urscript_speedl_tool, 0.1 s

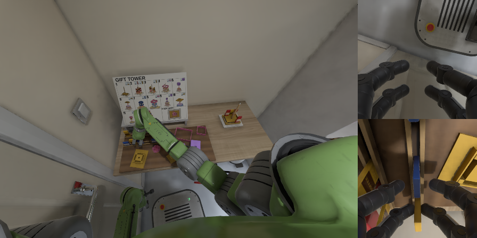R -263 681 338, -37 93 -4, 12 1 -99, 30, tips 18 -23 147, 18 23 147, -18 11 147, -18 -11 148. L -224 918 40, 0 100 0, 43 0 -90, 21, tips 18 18 146, 18 -18 147, -18 -18 147, -18 18 147. Base. Head -14 53. Camera 1596, 0 80 60, 100 0 0

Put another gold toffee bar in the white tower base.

speedl(in_tool([0.000, 0.000, 0.000, 0.00, 0.00, 0.00]), a=5) # right
rq_move(193) # right
set_thumb([0.000, 0.000, 0.000]) # right
set_index([0.000, 0.000, 0.000]) # right
set_middle([0.000, 0.000, 0.000]) # right
set_ring([0.000, 0.000, 0.000]) # right
speedl(in_tool([0.000, 0.000, 0.000, 0.00, 0.00, 0.00]), a=5) # left
rq_move(213) # left
set_thumb([0.000, 0.000, 0.000]) # left
set_index([0.000, 0.000, 0.000]) # left
set_middle([0.000, 0.000, 0.000]) # left
set_ring([0.000, 0.000, 0.000]) # left
set_base([0.000, 0.000, 0.00])
set_head([0.00, 0.00])
